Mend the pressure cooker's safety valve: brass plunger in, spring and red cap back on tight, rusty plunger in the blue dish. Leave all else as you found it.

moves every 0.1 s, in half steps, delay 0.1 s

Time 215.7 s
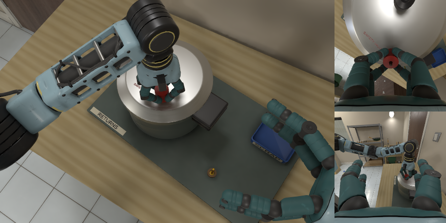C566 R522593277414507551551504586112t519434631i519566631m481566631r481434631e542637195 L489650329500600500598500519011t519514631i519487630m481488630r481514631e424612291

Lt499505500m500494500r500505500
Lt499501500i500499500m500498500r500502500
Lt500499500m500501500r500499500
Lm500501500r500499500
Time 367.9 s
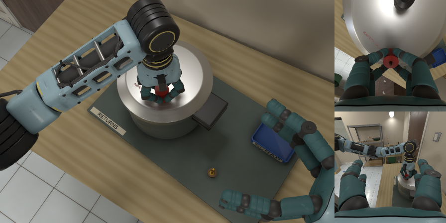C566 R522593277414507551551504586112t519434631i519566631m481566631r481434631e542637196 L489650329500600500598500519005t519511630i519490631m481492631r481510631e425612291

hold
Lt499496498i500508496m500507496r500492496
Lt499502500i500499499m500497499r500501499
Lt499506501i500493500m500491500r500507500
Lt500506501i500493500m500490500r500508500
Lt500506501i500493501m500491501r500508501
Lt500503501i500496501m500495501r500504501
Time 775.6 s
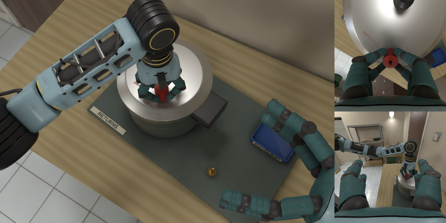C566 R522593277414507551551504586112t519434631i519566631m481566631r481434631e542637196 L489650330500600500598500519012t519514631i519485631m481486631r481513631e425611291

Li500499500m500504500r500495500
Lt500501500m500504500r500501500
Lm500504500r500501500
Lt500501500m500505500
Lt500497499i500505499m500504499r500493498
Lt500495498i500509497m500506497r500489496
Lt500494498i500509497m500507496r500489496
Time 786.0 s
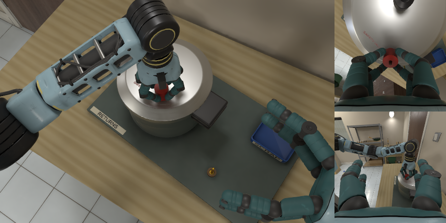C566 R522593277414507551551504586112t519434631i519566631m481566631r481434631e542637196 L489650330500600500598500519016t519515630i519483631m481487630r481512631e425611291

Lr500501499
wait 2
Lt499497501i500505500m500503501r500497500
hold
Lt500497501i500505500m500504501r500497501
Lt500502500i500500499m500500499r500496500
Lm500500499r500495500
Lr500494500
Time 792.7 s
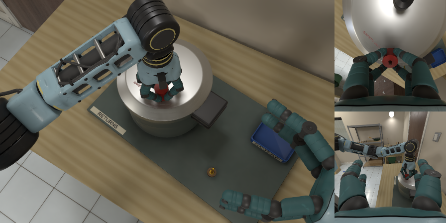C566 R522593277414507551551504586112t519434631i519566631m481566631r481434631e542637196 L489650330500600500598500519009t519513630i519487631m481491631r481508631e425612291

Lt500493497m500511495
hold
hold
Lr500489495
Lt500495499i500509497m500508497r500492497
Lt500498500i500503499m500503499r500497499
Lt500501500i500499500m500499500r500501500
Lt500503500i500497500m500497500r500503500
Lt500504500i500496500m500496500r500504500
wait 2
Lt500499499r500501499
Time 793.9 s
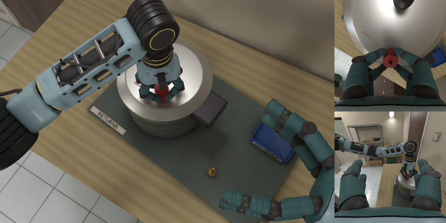C566 R522593277414507551551504586112t519434631i519566631m481566631r481434631e542637196 L489650330500600500598500519017t519516630i519483631m481487631r481513631e425611291

Lt500498499i500500499r500501499
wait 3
Lt499498502i500503501m500504501r500497501
hold
Lt499497501i500503501m500505500r500496501
Lt500502500i500505500m500501500r500495500
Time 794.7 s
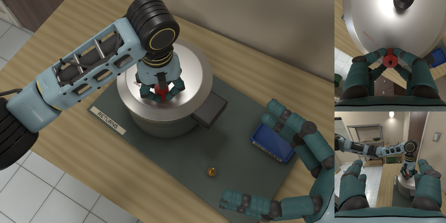C566 R522593277414507551551504586112t519434631i519566631m481566631r481434631e542637196 L489650330500600500598500519013t519514632i519485632m481489632r481511632e425611291

Li500501499r500494499
Li500500499r500493499
Lt500493498i500507498m500508497r500493497
Lt500490497i500513495m500514494r500488494
Lt500490496i500515494m500514493r500487493
Lt500492497m500513494
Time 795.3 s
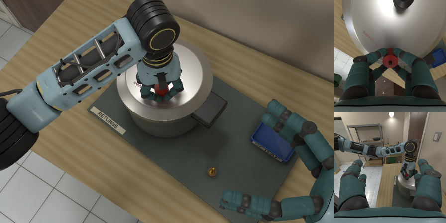C566 R522593277414507551551504586112t519434631i519566631m481566631r481434631e542637196 L489650330500600500598500519010t519513631i519487631m481491631r481508631e425612291

Li500513495
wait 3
Lt499495498i500510496m500509496r500492496
Lt500498500i500503499m500503499r500497499
Lt500501500i500499500m500499500r500501500
Lt500503500i500497500m500497500r500503500
Lt500505500i500495500m500495500r500504500
Lt500504500
Li500498500r500503500
Lt500499500i500501500
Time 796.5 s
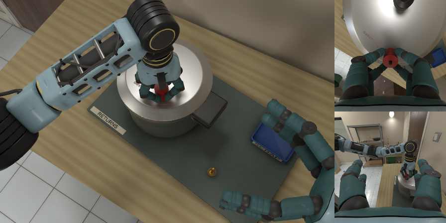C566 R522593277414507551551504586112t519434631i519566631m481566631r481434631e542637196 L489650330500600500598500519020t519518631i519482631m481487631r481512631e425611291

Lr500502500
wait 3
Lt499496500i500505500m500505500r500495500
hold
Lt500496500i500505500m500505500r500495500
Lt500501500i500499500m500501500r500494500
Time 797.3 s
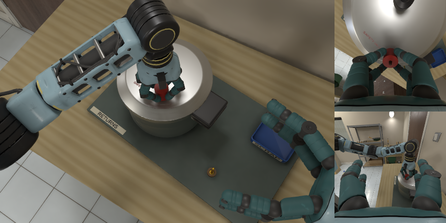C566 R522593277414507551551504586112t519434631i519566631m481566631r481434631e542637196 L489650330500600500598500519012t519514631i519486632m481489632r481511632e425611291

Lr500494500
Lt500497499i500504498m500504498r500496498
Lt500492498i500512496m500511496r500491496
Lt500490496i500516494m500514493r500488493
Lt500492497r500488494
Li500513495m500512495
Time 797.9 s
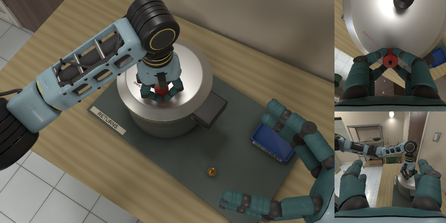C566 R522593277414507551551504586112t519434631i519566631m481566631r481434631e542637196 L489650330500600500598500519008t519512630i519488631m481492630r481508631e425612291

Li500513495r500488494
Lt499492497
Lm500512495
Li500514494m500512494
Lm500513494r500487494
Lt500491497i500515494
Lr500486493
Lt500495498i500508497m500507497r500493497
Lt499500500i500499500m500499500r500501500
Lt500503500i500498500m500498500r500502500
Lt500504500i500496500m500496500r500504500
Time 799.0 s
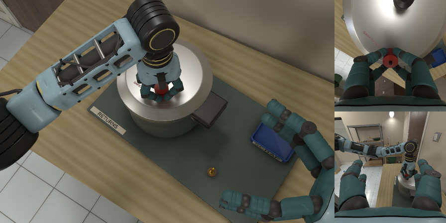C566 R522593277414507551551504586112t519434631i519566631m481566631r481434631e542637196 L489650330500600500598500519011t519513631i519486631m481490631r481509631e425612291

Lt500506500i500495500m500492500r500509500
Lt499506500i500495500m500491500r500510500
Lt499503500i500498500r500509500
Lt500499500m500498500r500503500
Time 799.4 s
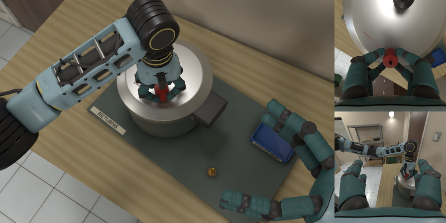C566 R522593277414507551551504586112t519434631i519566631m481566631r481434631e542637196 L489650330500600500598500519022t519519631i519481631m481482631r481518631e425611291

Li500501500
Lt500499500r500498500
hold
Lr500499500
Lt500496500i500505500m500505500r500495500
Lr500495500
Lt500496500i500505500m500505500r500495500
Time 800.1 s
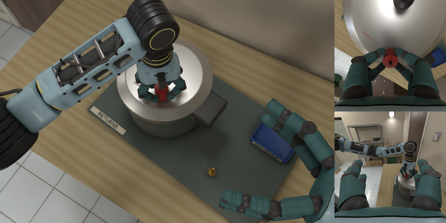C566 R522593277414507551551504586112t519434631i519566631m481566631r481434631e542637196 L489650330500600500598500519014t519515631i519485631m481485631r481515631e425612291

Lt500496500i500505500m500505500r500495500
Lt500501500i500501500m500505500r500495500
Li500500499m500505500r500494500
Lm500500499r500494500
Lm500499499r500493499
Lt500497499i500506498m500506498r500494497
Lt500492497i500513495m500513495r500488493
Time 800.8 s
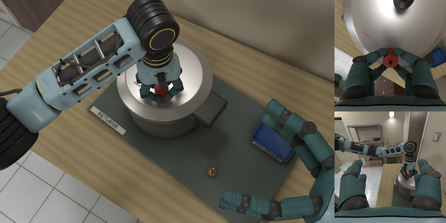C566 R522594277414507551551504586112t519434631i519566631m481566631r481434631e542637196 L489650330500600500598500519014t519515631i519485631m481489631r481509632e425612291

Lt500488495i500519492m500519492r500483490
Lt500493498i500514495m500512495r500488494
hold
Li500512495m500511495
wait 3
Lt500495498i500509496m500508496r500491496
Lt500498499i500503499m500503499r500497499
Lt500501500i500499500m500499500r500501500
Lt500503500i500497500m500497500r500503500
Lt500505500i500496500m500496500r500504500
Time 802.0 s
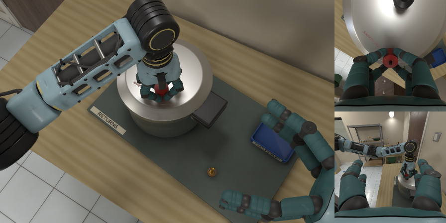C566 R522593277414507551551504586112t519434631i519566631m481566631r481434631e542637196 L489650330500600500598500519013t519514630i519485631m481490631r481509631e425612291

hold
Lt500502500m500497500r500503500
Lt500499500m500499500
hold
Lr500501499
Li500501500
hold
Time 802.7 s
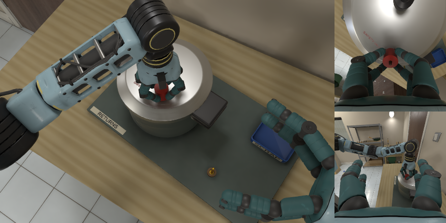C566 R522593277414507551551504586112t519434631i519566631m481566631r481434631e542637196 L489650330500600500598500519017t519516630i519483631m481487631r481513630e425612291

Lt499497501i500505500m500504501r500497501
Li500505500m500504500
Lt499496500i500505500m500505500r500497501
Lt500499500i500500499m500501500r500495500
Lr500494500
Lr500493500
Lt500497499i500504499m500505498r500496498
Lt500493497i500512496m500512495r500490495
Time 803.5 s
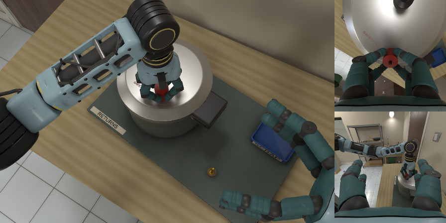C566 R522593277414507551551504586112t519434631i519566631m481566631r481434631e542637196 L489650330500600500598500519011t519513631i519486631m481491631r481508632e425611291

Lt500491496i500515495m500515493r500488493
Li500513495m500513494
hold
Lm500511495
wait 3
Lt500495498i500509497m500509496r500492496
Lt500498500i500503499m500503499r500497499
Lt500501500i500499500m500499500r500501500
Lt500503500i500497500m500497500r500503500
Lt500504500i500496500m500496500r500504500
hold
Lm500497500
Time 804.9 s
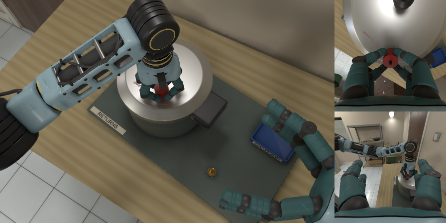C566 R522593277414507551551504586112t519434631i519566631m481566631r481434631e542637196 L489650330500600500598500519018t519517631i519483631m481488631r481512631e425611291

Lt500499500i500501500r500502500
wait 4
Lt499496500i500504500m500505500r500495500
hold
Lt499496500i500504500r500495500
Lt500502500i500499500m500499500r500494499
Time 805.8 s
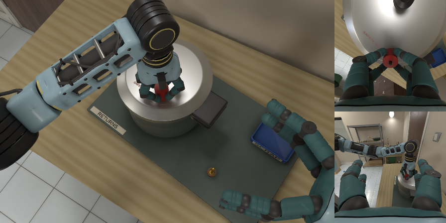C566 R522593277414507551551504586112t519434631i519566631m481566631r481434631e542637196 L489650330500600500598500519012t519513631i519486631m481489631r481511632e425611291

Lt500502500r500493499
Lt500495498i500507497m500507497r500493497
Lt500490497i500514495m500513495r500489495
Lt500490497i500515495m500514495r500489494
hold
Lm500511495
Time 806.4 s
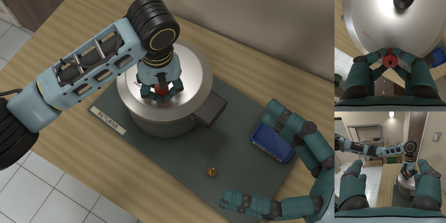C566 R522593277414507551551504586112t519434631i519566631m481566631r481434631e542637196 L489650330500600500598500519008t519512631i519487631m481492630r481508631e425612291

Li500512495r500489495
hold
hold
hold
Lt499494498i500509496m500507497r500492496
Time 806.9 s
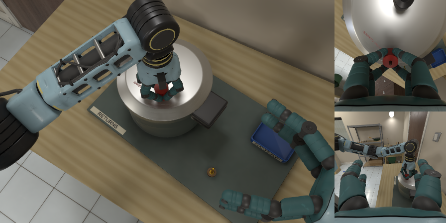C566 R522593277414507551551504586112t519434631i519566631m481566631r481434631e542637196 L489650330500600500598500519011t519513631i519486631m481490631r481509631e425612291

Lt500498499i500503499m500502499r500497499
Lt500501500i500499500m500499500r500501500
Lt500503500i500497500m500497500r500503500
Lt500505500i500495500m500495500r500505500
Lt500506500i500495500m500491500r500509500
Lt499505500i500496500m500491500r500510500
Lt499501500i500499500m500495500r500506500
Li500501500m500499500r500502500
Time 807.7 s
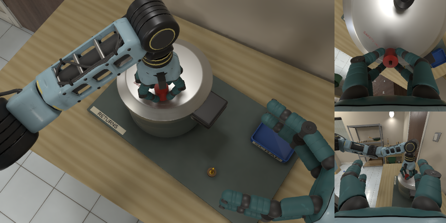C566 R522593277414507551551504586112t519434631i519566631m481566631r481434631e542637196 L489650330500600500598500519022t519519631i519481631m481482631r481518631e425611291

Lr500499500
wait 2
Lt500496500i500505500m500504500r500495500
Lr500495500
Lt500496500i500505500m500504500r500495500
Lt501500500m500504500r500495500
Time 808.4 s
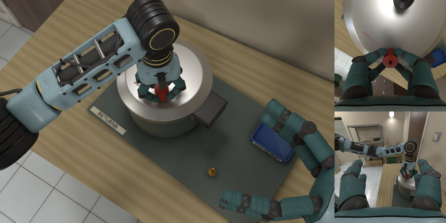C566 R522593277414507551551504586112t519434631i519566631m481566631r481434631e542637196 L489650330500600500598500519014t518515631i519485631m481485631r481514631e425612291

Lt500501500i500500499m500504500r500495500
Lm500504501r500494500
Lm500504500r500494499
Lm500505500r500493499
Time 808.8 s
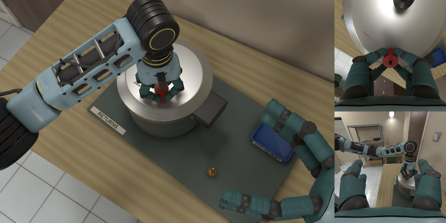C566 R522593277414507551551504586112t519434631i519566631m481566631r481434631e542637196 L489650330500600500598500519015t518516631i519485631m481489631r481510632e425612291

Lt500497499i500505499m500504498r500494497
Lt500492497i500512496m500511495r500488494
Lt500489495i500518492m500516491r500482490
Lt500492497i500514494m500514493r500485492
Lt500494498i500511495m500510495r500488494
Li500511496
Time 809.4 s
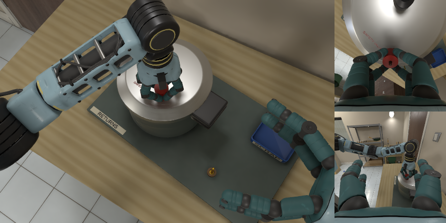C566 R522593277414507551551504586112t519434631i519566631m481566631r481434631e542637196 L489650330500600500598500519009t519513630i519487630m481492630r481507631e425612291

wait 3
Li500511496r500489495
Lt500497499i500507497m500505497r500494497
Lt500502501i500500499m500497500r500503500
Lt500505501i500495500m500491501r500510500
Li500495501m500490501r500510500
Lt499504501i500496501m500491501r500510500
Lm500496500r500505500
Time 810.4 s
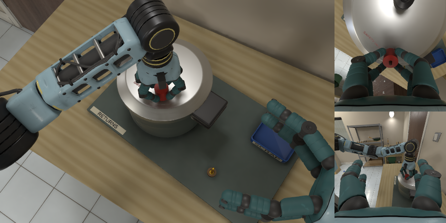C566 R522593277414507551551504586112t519434631i519566631m481566631r481434631e542637196 L489650330500600500598500519019t519518631i519483631m481483631r481517631e425611291

Lt500501500i500499500m500499500r500501500
Lm500501500
Lt500499500
Lt500495500i500505500m500505500r500496500
Lm500505500
Lt500495500i500505500m500505500r500496500
Lt500499500i500505500m500505500r500496500
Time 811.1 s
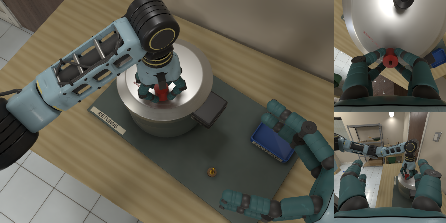C566 R522593277414507551551504586112t519434631i519566631m481566631r481434631e542637196 L489650330500600500598500519014t519515631i519485631m481485631r481516631e425612291

Lt500501500i500500499m500505500r500496500
Li500499500m500505500r500496501
Lm500501500r500496501
Lr500495500
Lr500493500
